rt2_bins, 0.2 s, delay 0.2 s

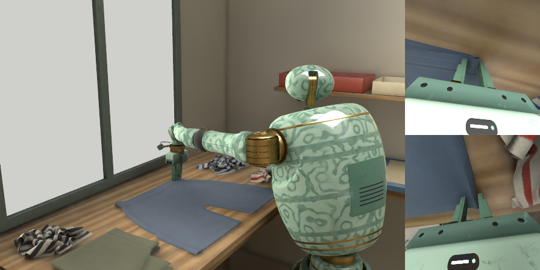R 375 -49 14, -1 5 -100, 39 -92 -5, 25. L 730 230 14, -2 6 -100, 39 -92 -7, 26. Base. Camera -889 1133 685, 81 -53 -25, -54 -84 -1

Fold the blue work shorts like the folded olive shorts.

0 128 128 128 128 128 128 209 128 128 127 127 128 128 208 128 128 128
